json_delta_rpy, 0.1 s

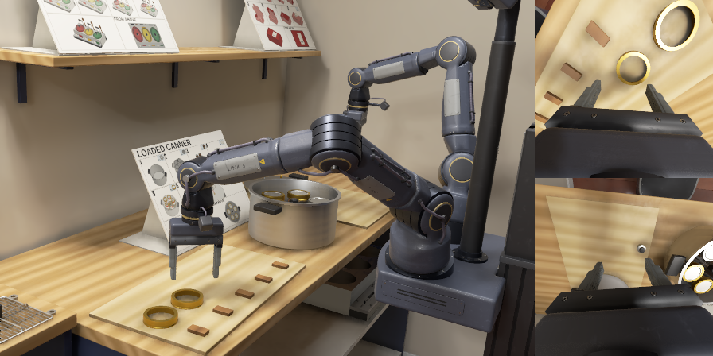R 431 -337 233, 0 0 -100, -17 99 0, 76. L 463 496 68, 0 0 -100, 74 67 0, 82. Base. Camera -241 1505 613, 46 -85 -25, -87 -49 7

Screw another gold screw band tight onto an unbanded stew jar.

{"left": {"position": {"x": -0.7, "y": 5.9, "z": -2.1}, "rotation": {"roll": -0.3, "pitch": 0.1, "yaw": 1.4}}}
